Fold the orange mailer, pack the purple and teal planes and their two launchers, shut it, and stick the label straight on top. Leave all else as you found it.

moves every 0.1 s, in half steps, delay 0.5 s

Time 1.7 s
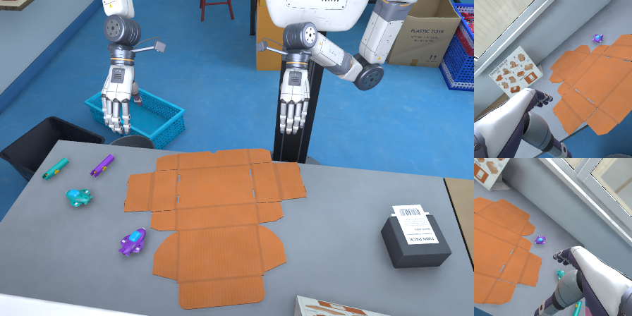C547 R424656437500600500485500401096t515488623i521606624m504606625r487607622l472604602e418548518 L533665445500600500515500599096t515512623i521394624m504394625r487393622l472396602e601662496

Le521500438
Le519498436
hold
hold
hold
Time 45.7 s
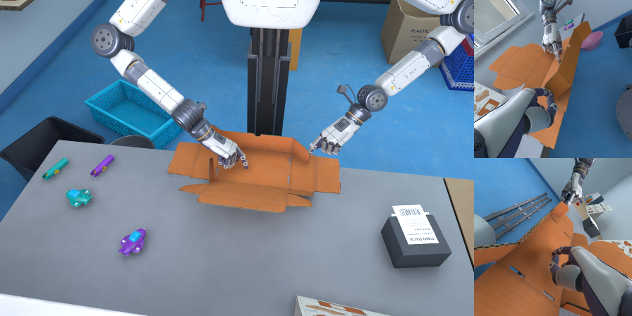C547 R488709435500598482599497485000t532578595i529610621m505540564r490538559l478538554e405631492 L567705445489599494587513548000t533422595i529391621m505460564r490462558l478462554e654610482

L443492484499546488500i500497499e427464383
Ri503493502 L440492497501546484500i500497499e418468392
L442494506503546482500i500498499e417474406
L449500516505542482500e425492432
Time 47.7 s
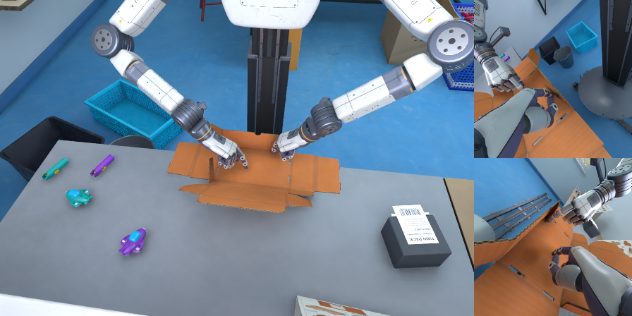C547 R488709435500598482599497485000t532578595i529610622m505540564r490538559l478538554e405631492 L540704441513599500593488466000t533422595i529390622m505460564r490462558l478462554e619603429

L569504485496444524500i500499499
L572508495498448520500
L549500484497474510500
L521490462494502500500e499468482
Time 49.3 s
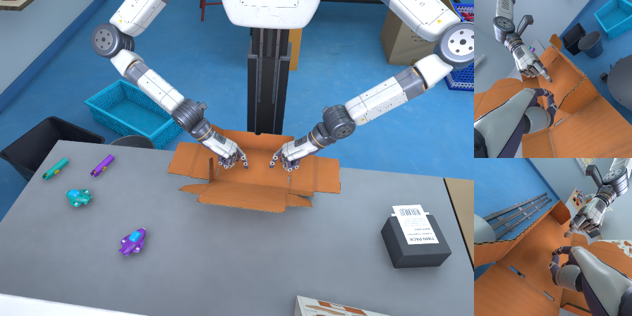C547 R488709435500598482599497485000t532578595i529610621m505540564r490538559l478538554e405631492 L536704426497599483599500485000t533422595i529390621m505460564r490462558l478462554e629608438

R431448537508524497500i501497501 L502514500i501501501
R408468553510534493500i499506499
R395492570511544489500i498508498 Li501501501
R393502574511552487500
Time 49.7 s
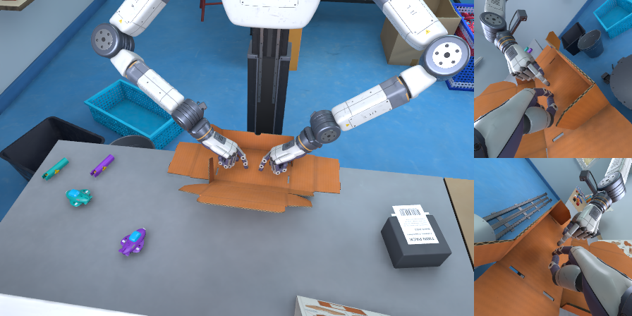C547 R488709435500598482599497485000t532578595i529609621m505540564r490538559l478538554e405631492 L530709427496598483599501484000t533422595i528390621m505460564r490462558l478462554e623616438

R396506578509558487500 L502514500
R400506582509560487500
R430504578505548490500e484444585
R463504567501534492500e498468572 Li502501500
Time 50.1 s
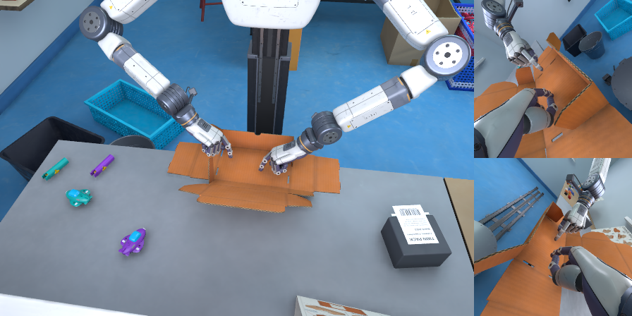C547 R474702443500599488594496467000t532578595i530606623m505540564r490538559l478538554e396623501 L530709427494598483599503484000t533422595i528390621m505460564r490462558l478462554e623615438

R488504559500522496500
R492506559500520498500
R495506563500520498500
R497508568498522498500e534502598
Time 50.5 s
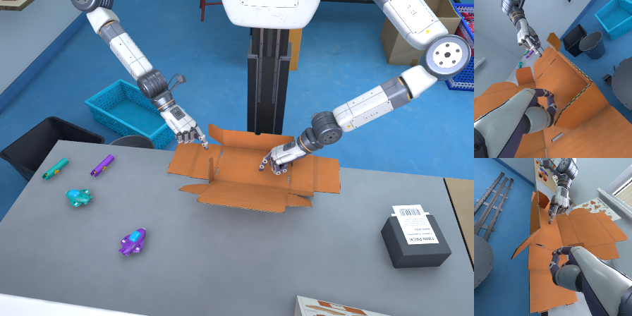C547 R455702459505600493575492434000t532578595i529610622m505540564r490538559l478538554e387609521 L530709427494598483599503484000t533422595i528390622m505460564r490462558l478462554e623615438

R500508574498522498500e544502605
R510508577498522498500e559504616
R538510581500526500500e590518632
R570510575500528502500e616532632
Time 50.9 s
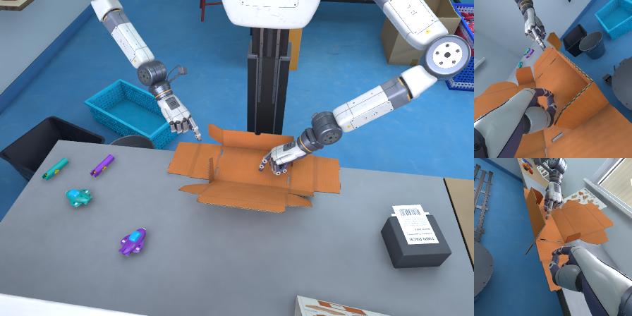C547 R452703471507599492563489423000t532578595i529610622m505540564r490538559l478538554e388604535 L530709427494598483599503484000t533422595i529390621m505460564r490462558l478462554e623615438

R597504535500524502500e611554594
R600498494500516500500
R568494477
R527498486
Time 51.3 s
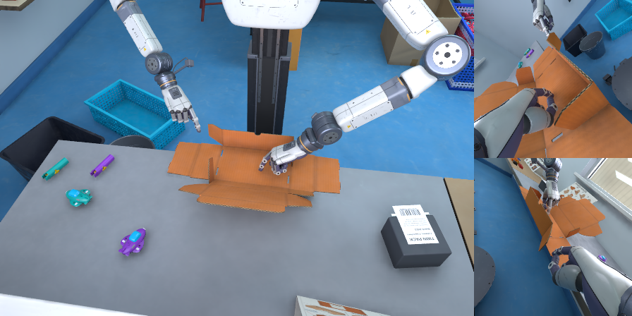C547 R453704485507599489551487415000t532578595i529610622m505540564r490538559l478538554e396605555 L530709427494598483599503484000t533422595i529390621m505460564r490462558l478462554e623615438

Li502502501
hold
hold
hold
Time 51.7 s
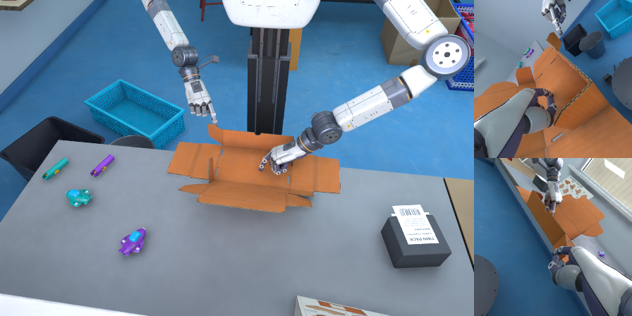C547 R470704490505599488538487409000t532578595i529610622m505540564r490538559l478538554e416614574 L530709427494598483599503484000t533422595i528390621m505460564r490462558l478462554e623615438

hold
R498502498
hold
hold
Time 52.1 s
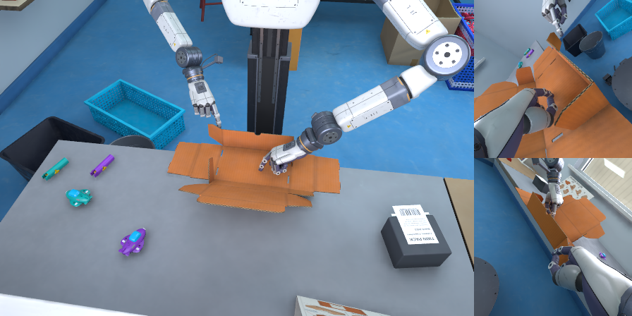C547 R472704490505599488539487409000t532578595i529610622m505540564r490538559l478538554e418617574 L530709427494598483599503484000t533422595i529390621m505460564r490462558l478462554e623615438

R494500496
R473500488500496500500
R450502476500492500500
R439504461500490500500
R444504448500488500500
R455502437500484500500
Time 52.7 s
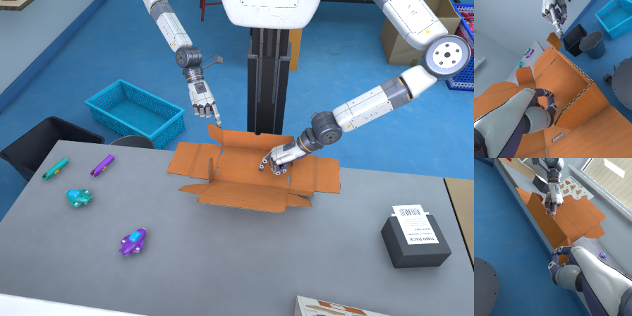C547 R472704489505599488539487409000t532578595i529610622m505540564r490538559l478538554e418617574 L530709427494598483599503484000t533422595i529390621m505460564r490462558l478462554e623615438

R465502430500480500500
R476502428502476500500
R485502429502472500500
R495502434500472500500i500501499e460492393
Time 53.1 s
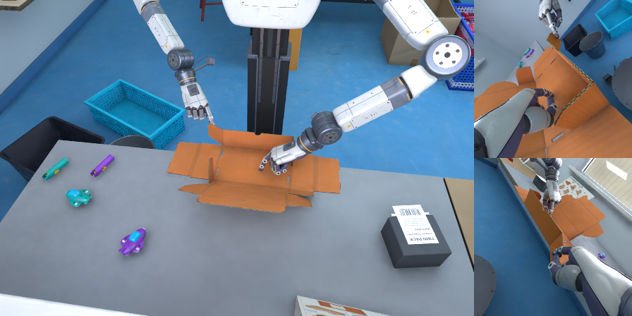C547 R464704486505599488542487410000t532578595i529610622m505540564r490538559l478538554e409614567 L530709427494598483599503484000t533422595i529390621m505460564r490462558l478462554e623615438

R503502438500472500500e473496404
R514500441500474500500e483500411
R516498447500472500500e485496411
R520498452500470502500
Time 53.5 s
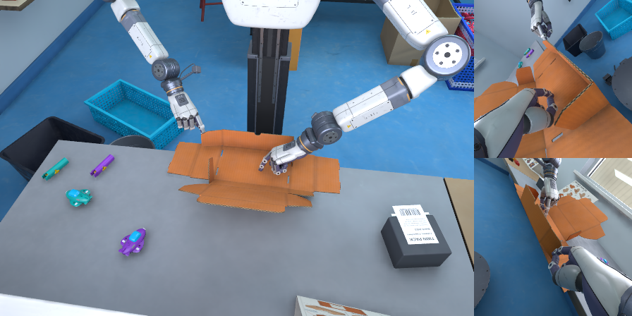C547 R458705473507599489553487416000t532578595i529609622m505540564r490538559l478538554e396612547 L530709427494598483599503484000t533422595i529390621m505460564r490462558l478462554e623615438

R521500456500468504500i499501500
R529498456500462506500e501496410
R541496453501454508500i499502500e511506409
R555492458501448510500i500502499
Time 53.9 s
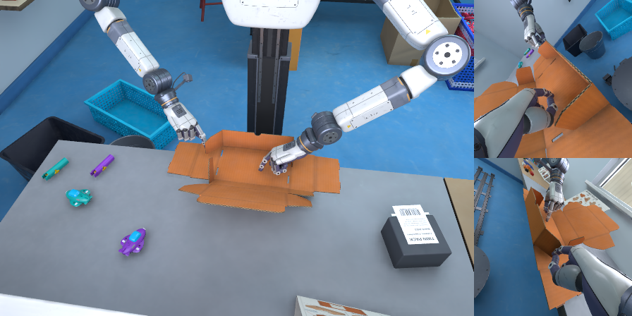C547 R458705463508599491567488426000t532578595i529609621m505540564r490538559l478538554e389611528 L530709427494598483599503484000t533422595i529390621m505460564r490462558l478462554e623615438

R560490469503448512500
R559492483507454514500
R556498494509456515500
R550504502511460515500i501501500
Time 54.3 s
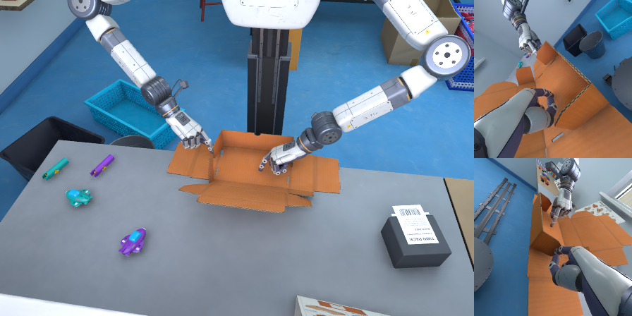C547 R462705453507599493582490444000t532578595i528609622m505540564r490538559l478538554e388610511 L530709427494598483599503484000t533422595i529390621m505460564r490462558l478462554e623615438

R541510511513468515500i501501500 Li501503501
R531510514513476513500
R523504512509482511500
R513500509505488508500i501500500
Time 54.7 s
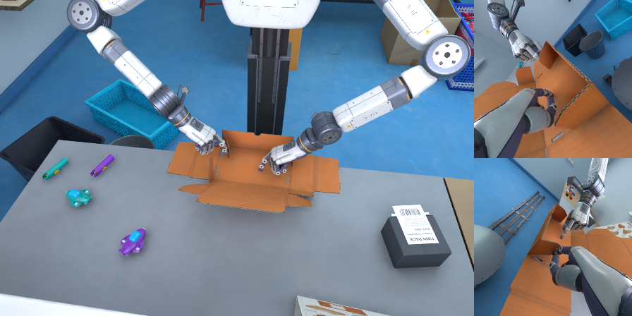C547 R473704447501600496597498474000t532578595i528610621m505540564r490538559l478538554e392614495 L530709427494598483599503484000t533422595i529390621m505460564r490462558l478462554e623615438

R506500506502494504500
hold
Ri501499500
R498500498
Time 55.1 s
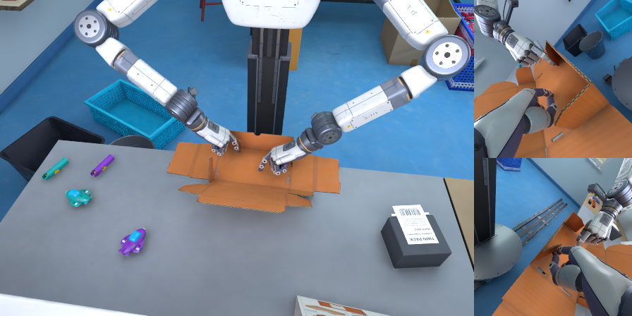C547 R481705449491600503600509497000t532578595i529611621m505540564r490538559l478538554e399618484 L530709427494598483599503484000t533422595i529390621m505460564r490462558l478462554e623615438

hold
hold
hold
R489498493498508496500i500501500
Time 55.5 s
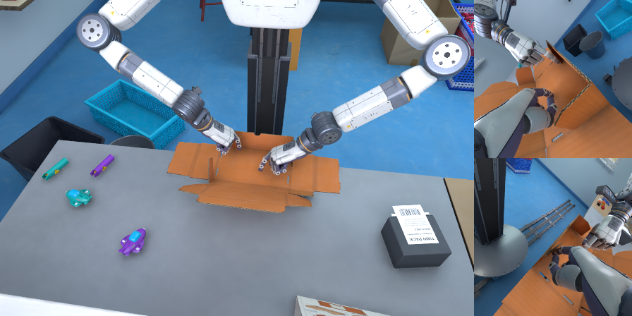C547 R483705450488599504599512502000t532578595i529611621m505540564r490538559l478538554e401619481 L530709427494598483599503484000t533422595i529390621m505460564r490462558l478462554e623615438

R473494484491520487500 Li501503502
R452494482485536481500 Li501504502
R435498487484548477500
R428502501486556479500i500499500
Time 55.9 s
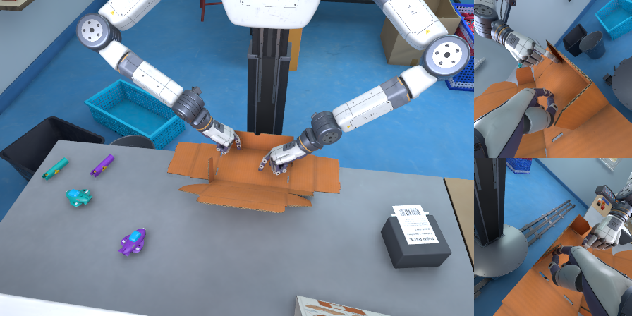C547 R483705450488599505599512502000t532578595i529610621m505540564r490538559l478538554e401619481 L530709427494598483599503484000t533422595i529390621m505460564r490462558l478462554e623615438

R427508516491558481500
R434506525499550484500 Li502503501
R437498521511538483500 Li502503500
R439490513521530482500
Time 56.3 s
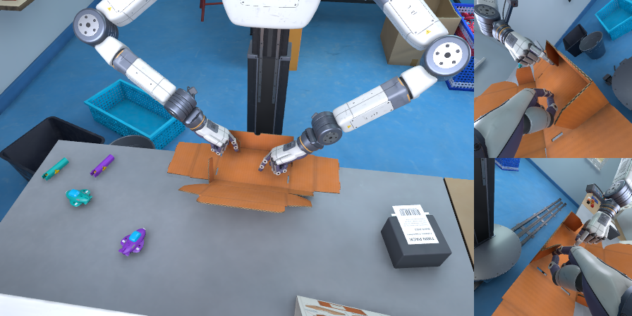C547 R480704448493600502600507494000t532578595i529610621m505540564r490538559l478538554e397617488 L530709427494598483599503484000t533422595i529389622m505460564r490462558l478462554e623615438

R438488505527528482500e487476535 Li502503500
R449492488530530474500e499506538
R458498469531536464500 Li501504502
R470500442531540454500
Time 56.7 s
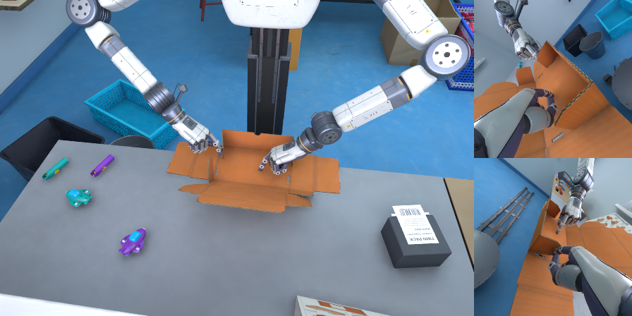C547 R466704450507600494589491455000t532578595i529609621m505540564r490538559l478538554e389611504 L530709427494598483599503484000t533422595i529390622m505460564r490462558l478462554e623615438

R476506426530542450500
R484508417530542448500
R486510417530544448500e543578483 Li501503501
R486510417530544450500e553584486
